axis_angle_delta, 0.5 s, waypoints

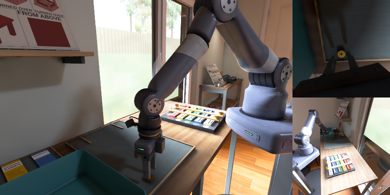R 550 161 50, -1 -1 -100, -47 -88 1, 36. Base. Camera 589 591 395, -7 -97 -24, -100 7 -1

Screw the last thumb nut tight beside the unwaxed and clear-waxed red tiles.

position: -0.1 -0.1 -2.5; rotation: 0.41 -0.47 -0.78 0.2
base: 0.0 0.0 0.0
